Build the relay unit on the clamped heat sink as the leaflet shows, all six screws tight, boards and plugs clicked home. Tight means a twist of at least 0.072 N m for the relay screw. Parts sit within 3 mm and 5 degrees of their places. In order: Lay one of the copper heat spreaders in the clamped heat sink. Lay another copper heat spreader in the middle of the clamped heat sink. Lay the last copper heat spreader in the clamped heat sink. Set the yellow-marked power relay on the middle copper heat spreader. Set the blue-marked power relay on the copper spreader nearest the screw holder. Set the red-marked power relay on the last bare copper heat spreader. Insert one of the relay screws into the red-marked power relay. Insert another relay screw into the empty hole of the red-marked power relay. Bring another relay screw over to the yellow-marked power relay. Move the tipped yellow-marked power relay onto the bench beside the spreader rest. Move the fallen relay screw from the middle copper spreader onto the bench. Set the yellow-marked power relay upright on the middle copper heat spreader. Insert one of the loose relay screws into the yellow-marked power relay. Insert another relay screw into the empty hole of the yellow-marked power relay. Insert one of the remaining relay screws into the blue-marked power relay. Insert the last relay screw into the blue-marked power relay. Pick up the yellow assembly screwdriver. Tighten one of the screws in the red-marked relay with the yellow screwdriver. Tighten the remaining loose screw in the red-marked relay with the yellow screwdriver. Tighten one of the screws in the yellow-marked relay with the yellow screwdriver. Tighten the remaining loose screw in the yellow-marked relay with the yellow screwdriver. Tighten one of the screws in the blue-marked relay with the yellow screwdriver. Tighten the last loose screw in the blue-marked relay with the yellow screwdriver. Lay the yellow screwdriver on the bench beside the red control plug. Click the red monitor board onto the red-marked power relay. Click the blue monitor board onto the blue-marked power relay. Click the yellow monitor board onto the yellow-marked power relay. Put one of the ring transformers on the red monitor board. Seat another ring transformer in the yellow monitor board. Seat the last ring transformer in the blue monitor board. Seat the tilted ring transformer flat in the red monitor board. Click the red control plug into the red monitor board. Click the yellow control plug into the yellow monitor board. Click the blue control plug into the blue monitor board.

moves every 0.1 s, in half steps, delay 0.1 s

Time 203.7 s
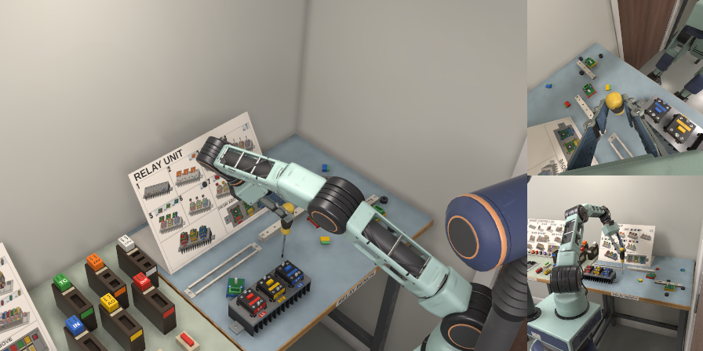C540 R523797563563576515524500403032e544728496

hold
R500510502500498502507
hold
R500508500499500506500
R502506498497502516500
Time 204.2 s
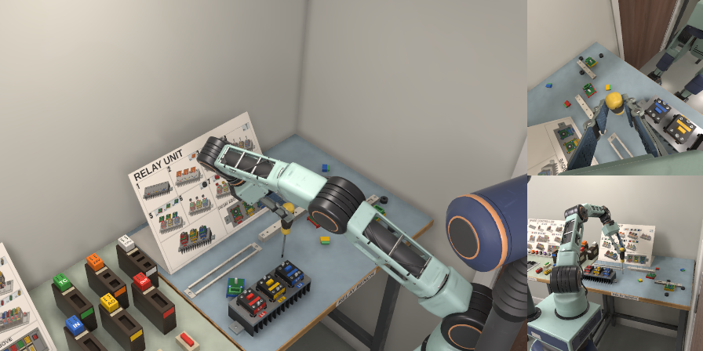C540 R524797563563576516524500403032e544728495

R504504499493502527500
R506504499488500539500
R504504501488500542500
R502504498487500544500
R502504500487500544500
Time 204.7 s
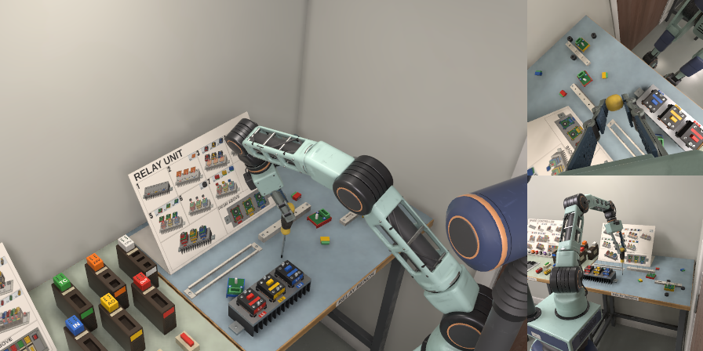C540 R525796563537592510523501403033e555713494

R502504500487500544500
R504504499488500540500
R502504498492500533500
R502504500494500521500
R500502500496500509500
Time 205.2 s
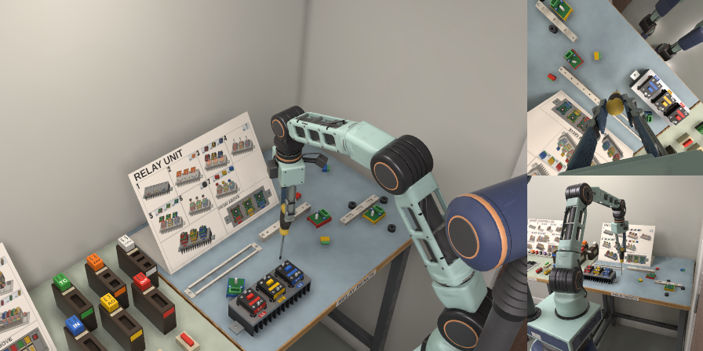C540 R526797563502600501524501403032e573700495

hold
hold
R491504496
R481504494
R485504495
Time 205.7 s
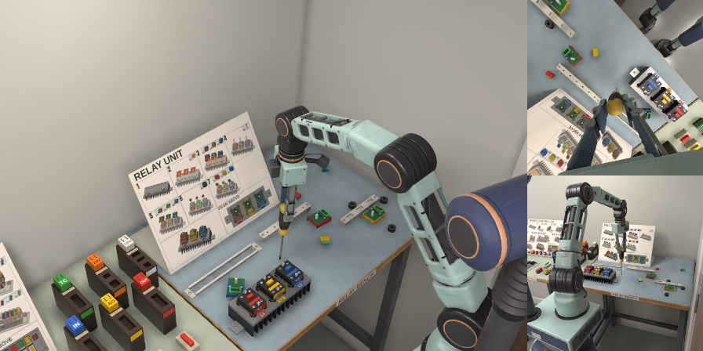C540 R524797563500600501523501403032e574700495

hold
hold
R500504500498500500490
hold
hold
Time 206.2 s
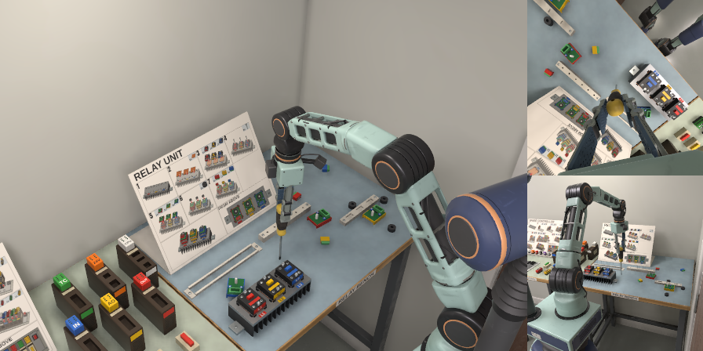C540 R523797562500600501524501403032e573700495

hold
hold
hold
R500482498
R501456496
R498428491500498500500
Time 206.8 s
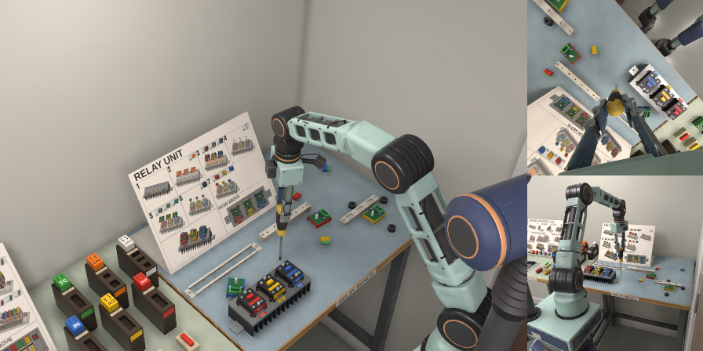C540 R523796562500600500524500403031e573700495

R494416476500494500500
R486420455500486500500
R480436433500480498500
R475456418500478498500
R473472409500476500500
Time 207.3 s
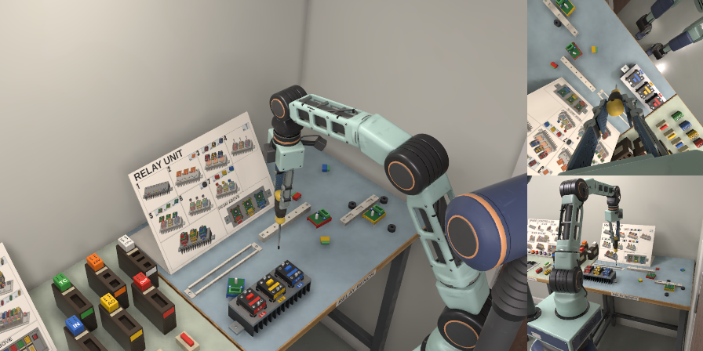C540 R520776553500600500533500405031e578694488

R474482405500474500500
R474486405498474500500
R472486405498474500500
R472486405498472500500
R473488409500474500500
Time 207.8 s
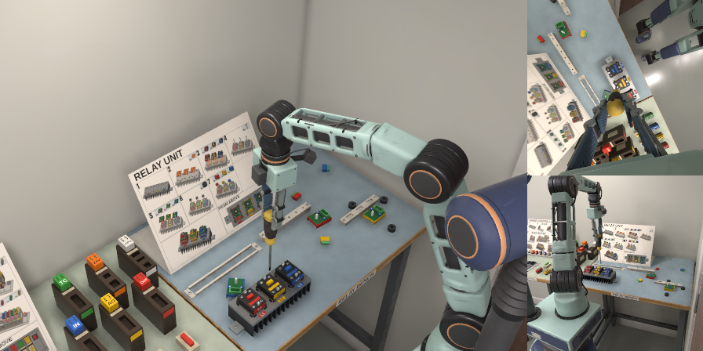C540 R513771527500600501554501416031e584689477

R476494416500476500500
R481506439498484500500
R490518466498484500500
R493514484498450502500
R497504493498412502500
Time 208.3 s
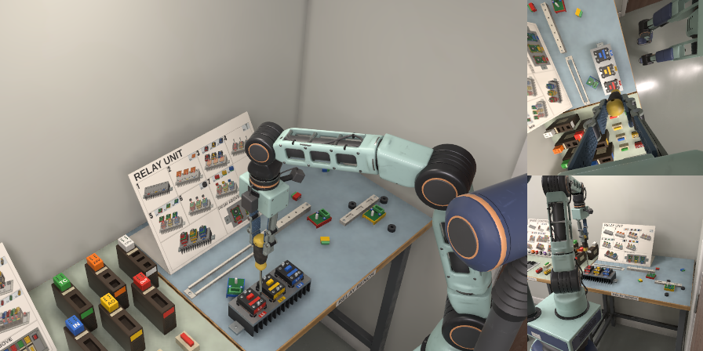C540 R508771509500600501570500428031e586687472

R498500498500396500500
R498500498500392500500
R499500496500394500500
R501498496500392500500
R501498496500390500500
